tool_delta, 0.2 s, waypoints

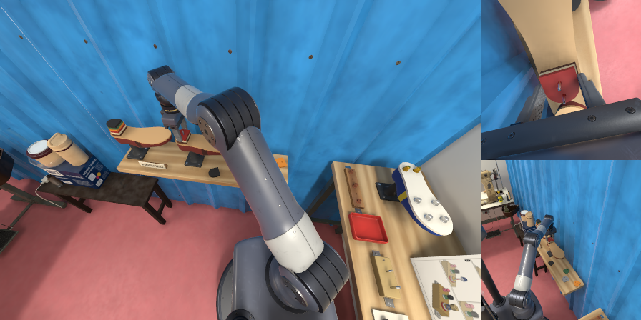R -231 520 519, 0 100 1, -15 1 -99, 52. Camera 1557, 0 80 60, 100 0 0

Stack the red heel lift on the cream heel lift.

R500500502500500500512
